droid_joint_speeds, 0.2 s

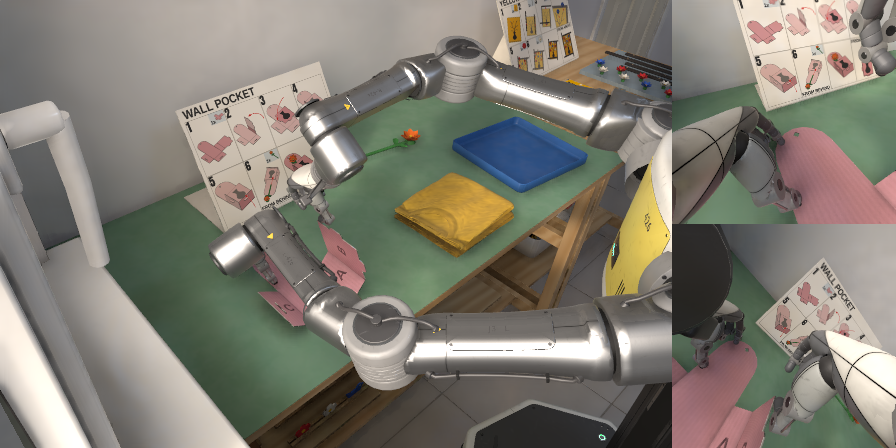R joints 95 30 -82 72 -116 96 -95, 696 -57 140, -11 -18 -98, 87 -50 -1, 26, tips 15 21 122, 17 81 124, 6 47 80, -11 44 71. L joints 71 27 -63 57 97 -49 7, 790 4 18, -28 -37 -89, -83 56 2, 49, tips 11 -5 134, 17 -93 136, 6 -47 78, -11 -44 70. Torso joints 618. Base. Camera 380 791 858, 23 -74 -64, -95 -31 2

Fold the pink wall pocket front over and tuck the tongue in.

[-0.11, -0.09, 0.14, -0.21, 0.02, -0.26, 0.06, 0.73, -0.001, -0.013, 0.006, -0.002, 0.008, 0.000, 0.000, 0.000, 0.000, 0.000, 0.000, 0.000, 0.00, 0.00, 0.00, 0.00, 0.00, 0.00, 0.00, 0.54, 0.000, 0.000, 0.000, 0.000, 0.000, 0.000, 0.000, 0.000, 0.000, 0.000, 0.000, 0.000, 0.000, 0.000, 0.000, 0.00]
